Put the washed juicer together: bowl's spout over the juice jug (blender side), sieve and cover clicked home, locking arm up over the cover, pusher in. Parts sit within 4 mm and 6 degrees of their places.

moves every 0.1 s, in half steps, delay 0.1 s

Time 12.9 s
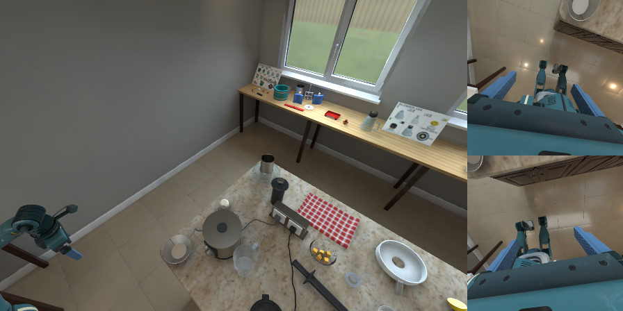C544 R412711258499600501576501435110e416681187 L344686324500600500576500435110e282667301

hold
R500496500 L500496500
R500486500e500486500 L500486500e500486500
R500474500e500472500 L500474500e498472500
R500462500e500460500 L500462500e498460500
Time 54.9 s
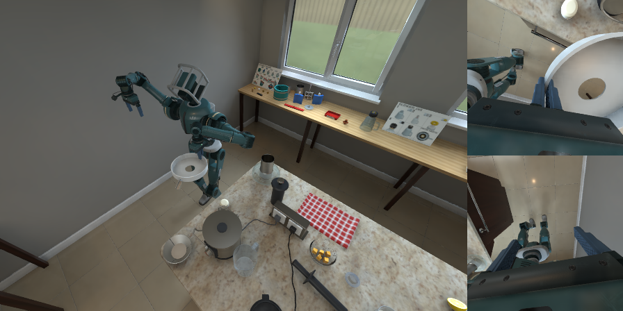C544 R333672536500600499418501557110e322643606 L443715470498600493445493417005e515686476

B517490531
B521488538
B524486545
B527484551
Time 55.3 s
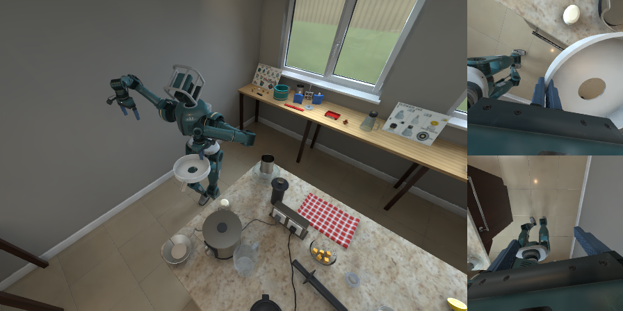C544 R329673522501600499412501548110e311643591 L446715468499600493454493411005e517686481

B531482557
B534481563
B537480568
B540478573
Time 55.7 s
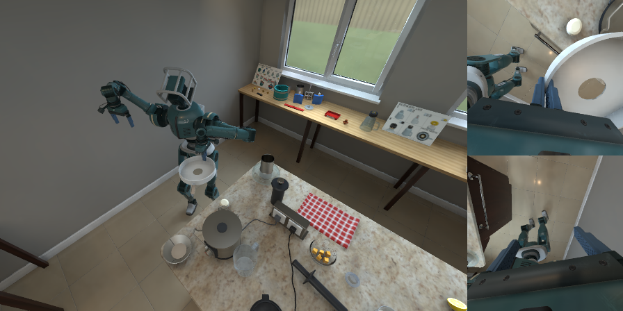C544 R326673498501600500405501532110e296643562 L451715466500600493471493405005e519686491

B542477577
B543477580
B545476583
B547475586
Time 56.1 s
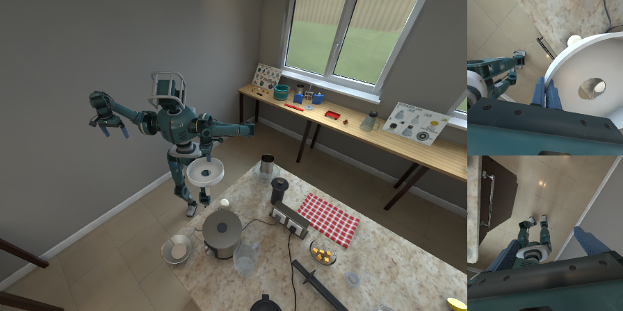C544 R330673466501600500400501509110e286643523 L459715464502600493493493400005e518686505

B548475587
B548475588
B548474588
B547474587
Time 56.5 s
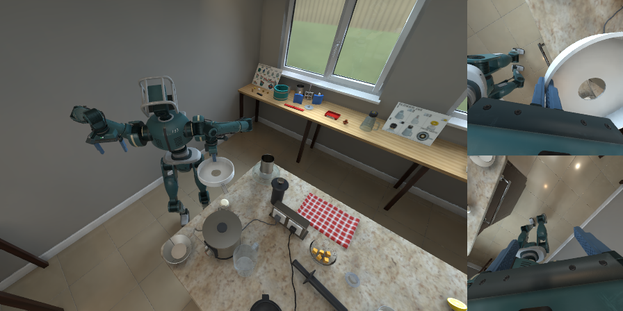C544 R342673434501600500401501484110e285643477 L467715464503600494519493402005e515686519

B546475585
B545476583
B544477581
B543477578
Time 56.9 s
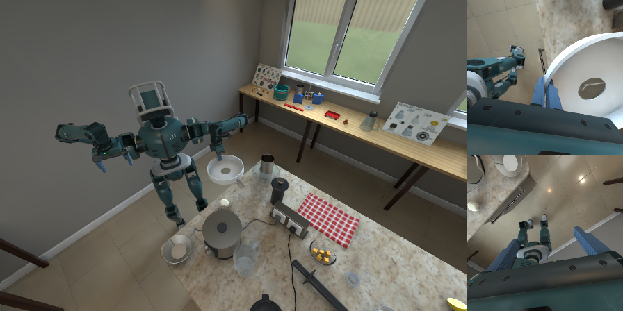C544 R360673407501600500408501460110e295643435 L474715466505600495542493409005e508686531

B540478574
B537479569
B535481565
B532482559
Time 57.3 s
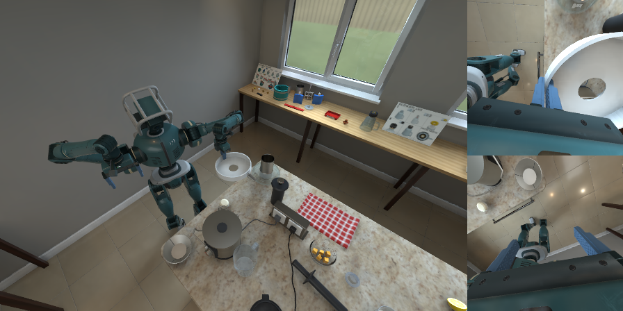C544 R381673388501600500418501443110e311643402 L480715470506600496559493420005e500686539

B528484553
B524486546
B521488539
B517490531
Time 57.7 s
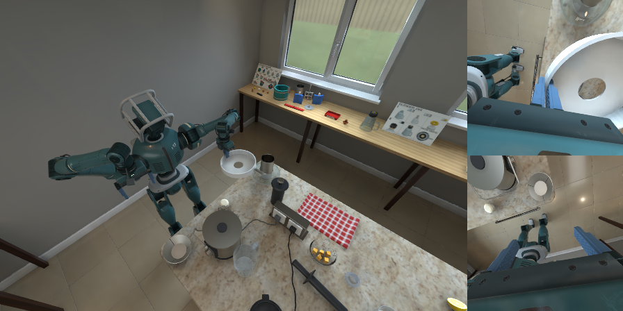C544 R397673378501600501427501432110e326643382 L484715472506600497570493429005e494686544

B513492524
B508494517
B504497509
hold
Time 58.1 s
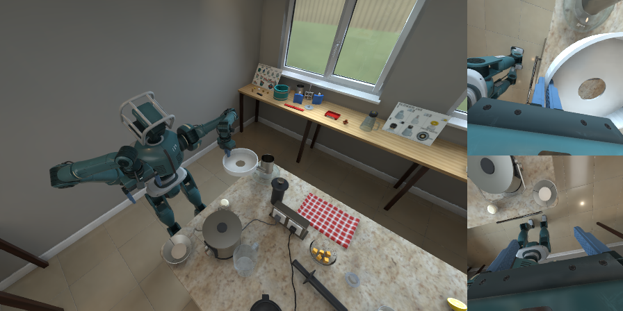C544 R403673374501600501431501428110e332643375 L485715474506600497574493433005e491686546

hold
hold
hold
L490502469500504498500
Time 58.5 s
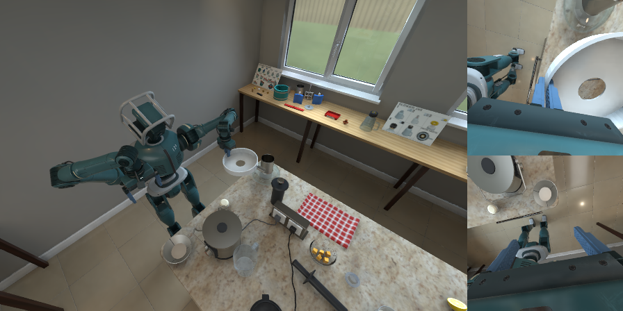C544 R403673375501600501431501428110e332643375 L485715474506600497574493433005e491686546

L477504437500506500500
L470506412500508500500
L468508400498510500500
L466508399498510500500e517462399
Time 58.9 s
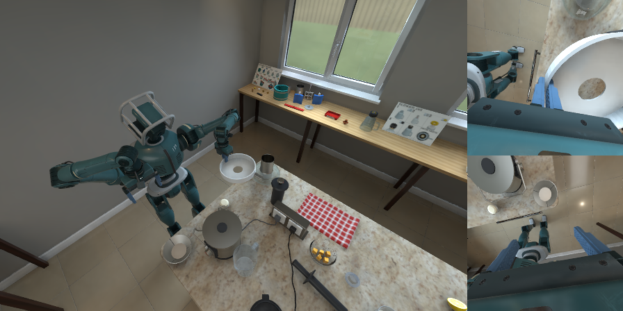C544 R403673374501600500431501428110e332643375 L480717458505600498570495428005e496680530

L466508399498510500500
L466508399498510500500
L465508397498510500500
L467508396498510500500
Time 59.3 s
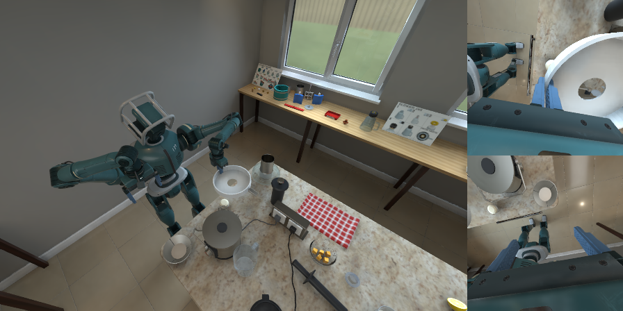C544 R403673374501600500431501428110e332643375 L472719437504600498564496423005e498674507

L467508396498510500500e483486395
L466508399498510500500e476488399
L466506399498510500500e470494400
L468506398498510500500e466500403
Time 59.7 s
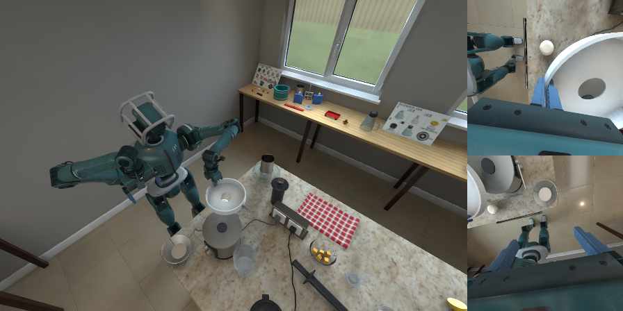C544 R403673374501600500431501428110e332643375 L465721416502600499558498419005e493672485

L468508398498510500500e461504404
L471512406498510500500e458508412
L474520420498510500500e461514426
L484534448498506500500e476518452
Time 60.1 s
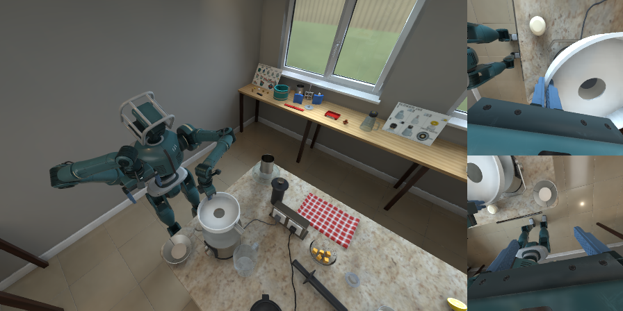C544 R403673374501600500431501428110e332643375 L459724396500600500552500415005e485674467

L493544475498504498500
L503532493
hold
L502498500
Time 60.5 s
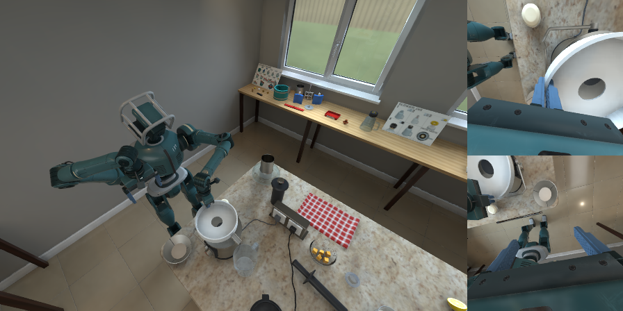C544 R403673374501600500431501428110e332643375 L458731393500600500551500414005e484678464

hold
hold
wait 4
L508508498
L514520499496502499500
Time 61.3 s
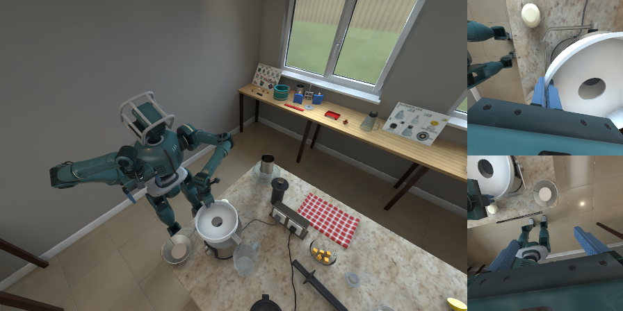C544 R403673374501600501431501428110e332643375 L458731393500600500551499414005e484677464

L520534500
L520538500496502499500
L516534499
L509526496
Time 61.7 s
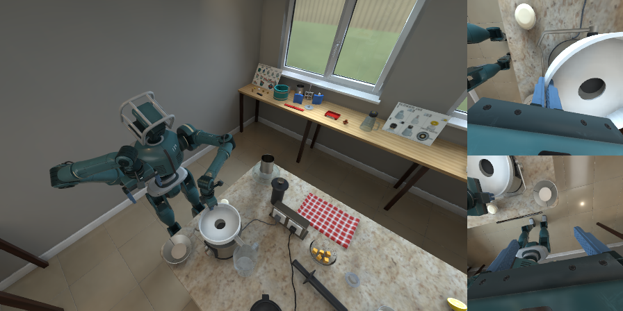C544 R403673374501600501431501428110e332643375 L462738393500600498550498413005e486682465

L505520495498500498500
L505514495
L505506493
L503502493
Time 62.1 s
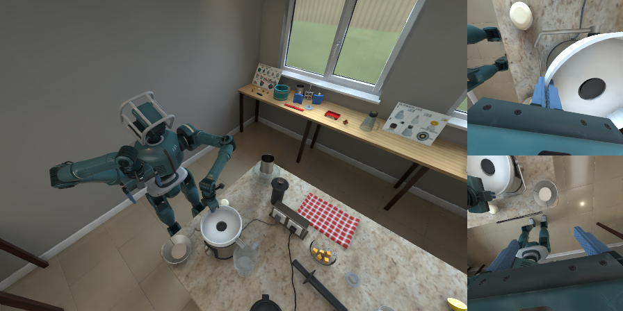C544 R403673374501600501431501428110e332643375 L463742392501600497550497413005e487683465

L503502493
hold
L500500500502500502500
L498498502502500502500
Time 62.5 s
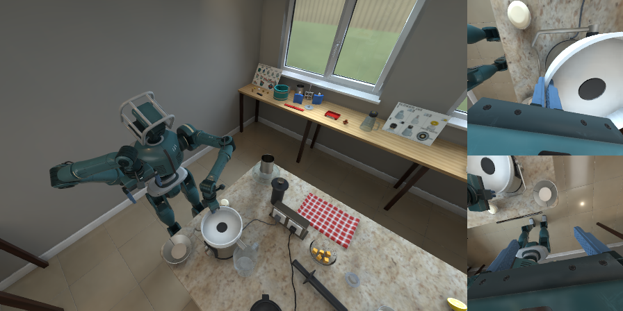C544 R403673374501600501431501428110e332643375 L464742391500600498550498413005e486684464

hold
hold
L498498502
L498498500502500502521
hold
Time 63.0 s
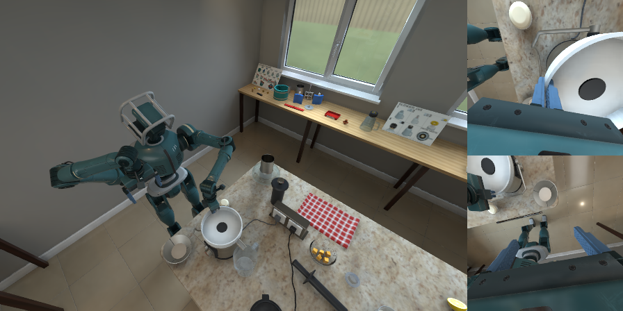C544 R403673374501600501431501428110e332643375 L463742391500600500550500413007e486684463

hold
hold
hold
hold
L500496500
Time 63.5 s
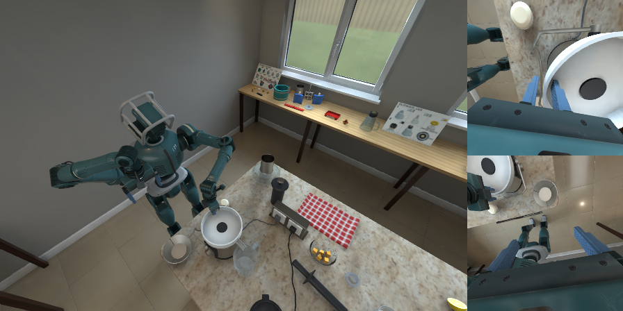C544 R403673374501600501431501428110e332643375 L463742391499600500550500413026e486684463

L500486500
L500474500
L500460500
L500450500
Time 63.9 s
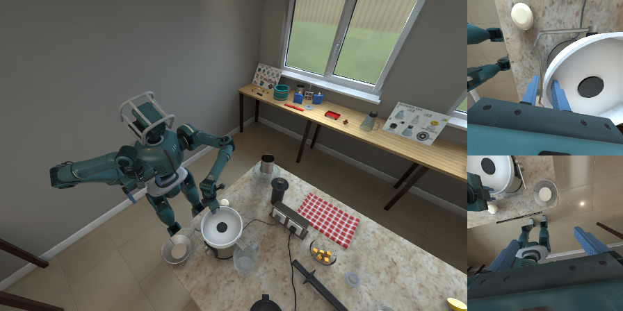C544 R403673374501600501431501428110e332643375 L463738391499600500550500413026e485682464

L500442500
L500438500
L500444500
L500456502
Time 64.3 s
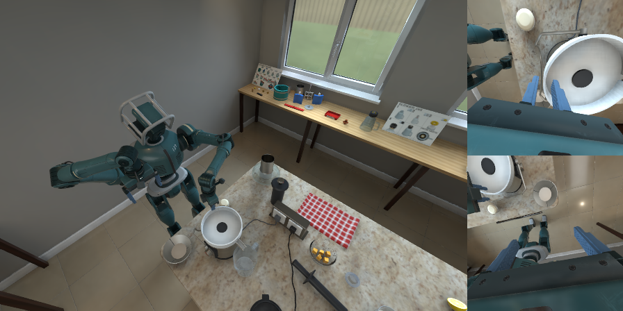C544 R403673374501600501431501428110e332643375 L463726391499600500550500413026e484676464

L500476502
L500492500
hold
hold
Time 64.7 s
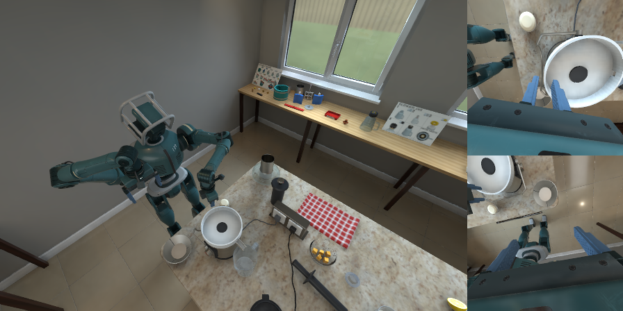C544 R403673375501600501431501428110e332643375 L463722391499600500550500413026e483675464

hold
hold
hold
L498502500
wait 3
R496532493503504495489e487528474 L522504528503506495510
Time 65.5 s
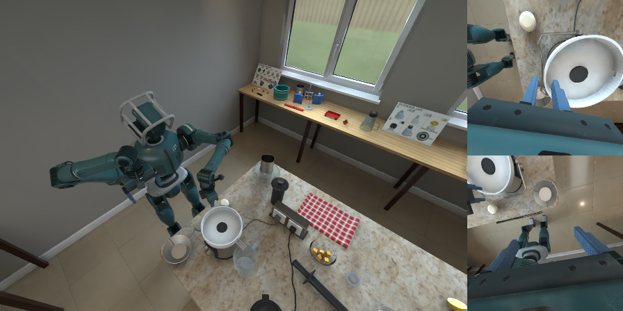C544 R403673374501600501431501428110e332643375 L463722391499600500550500413026e483675464

R491566485509508492477e471552457 L546510558504512489520
R487592478512512489500e459572447 L563512579507516486500e540490569
R487598478512512487475e453580450 L569514588509516484520
R487602476513514485500e449580459 L572514594509518484500
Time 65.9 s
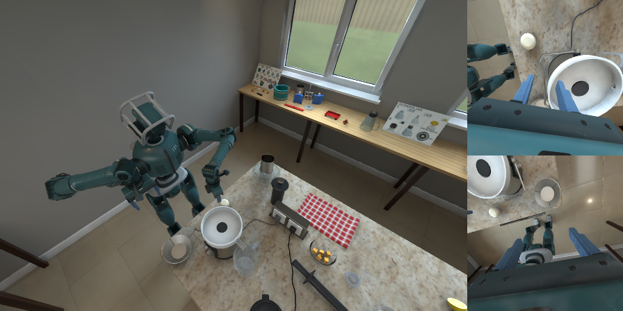C544 R401689371508599507426511434082e324656365 L475724406509600504541500409054e490674477

R487604476513514485482e449580469 L572514594507518484512
R489604476511514486500e451590471 L571514592507518482500
R489602476511512484487e451592479 L571514592507518482512
R487602474511512484500e449584492 L571514592507518482500
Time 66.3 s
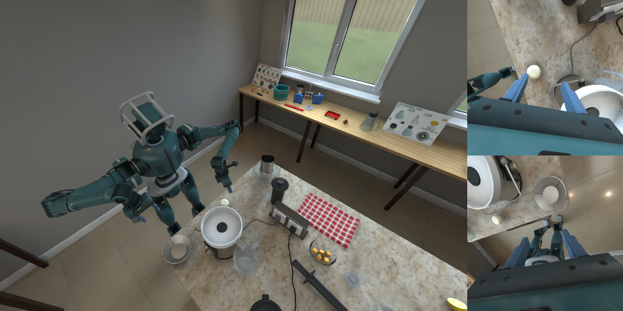C544 R399711366520597515422525443055e314674359 L490727425522597506528499404075e497675495

R487602474511514484486e449576502 L571514592507516482512
R489602476509514484500e451576508 L571514590505516483500
R489602474509514484485e457578511 L573514590504518481511
R487602474509514484500 L573514590504518481500
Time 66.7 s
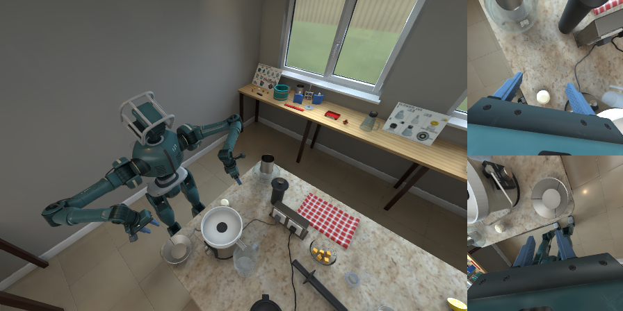C544 R396733360533593519420538453032e304690360 L505730444535593505516499401095e499679516

R487602474509514484500 L571512590504516481511
R489602474509512484500 L569514590502516481500
R489600474509512482500 L571514590502518481505
R489596474507514482500 L573514590500518482500
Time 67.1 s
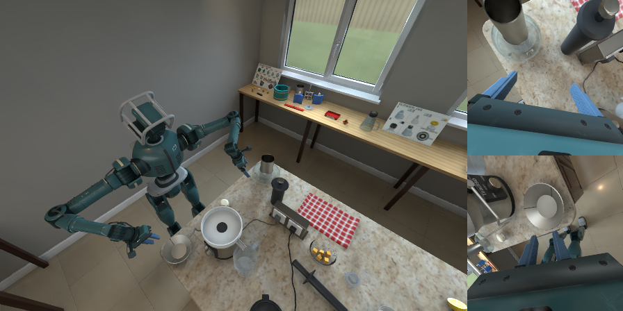C544 R393754355545586522422550464029e297700365 L520733463548588501503500400110e495687538

R489590476505514485500 L571512590500518482500
R492576479504510487500 L569512588500516482500
R493560483504508489500 L570514588500516482500
R496534489 L568514584498516482500
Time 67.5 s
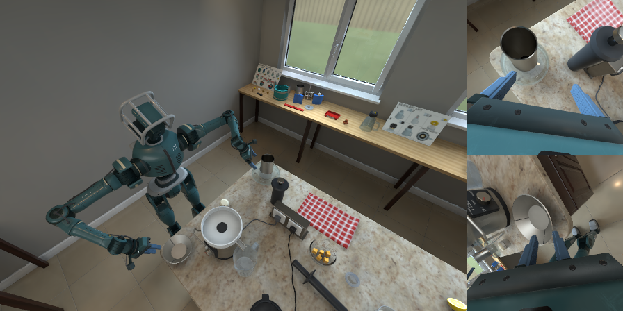C544 R391769350555581521424558471029e295702366 L532735479558581495492500400110e487695553

L563512579499516484500
L554508567497514486500e446540547
L543508553498510488500
L524504530498506492500
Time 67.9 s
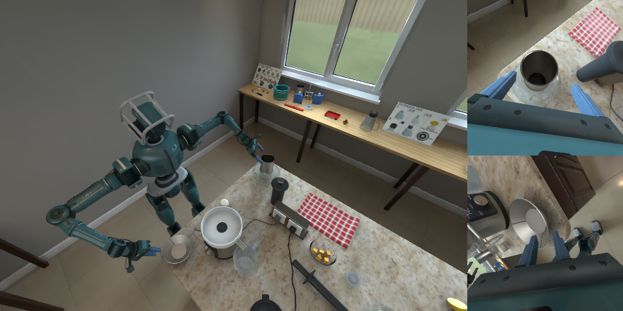C544 R391772350556580521425560472029e295702366 L546738495566574487481500402110e473706568

hold
hold
hold
hold
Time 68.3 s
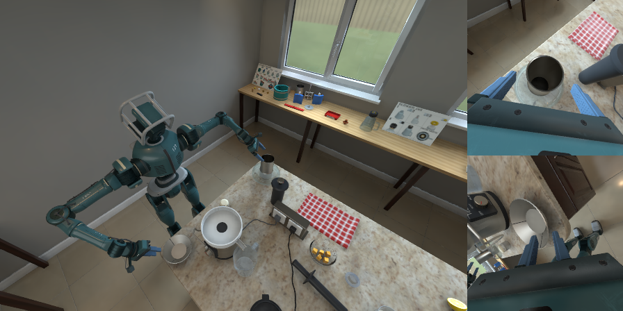C544 R391772350556580521425560472029e295702366 L547738497567573486480500402110e472706569

R506514501
R513528504
R519542504
R524546506e536500475
R528546509e536508475 Le500508498
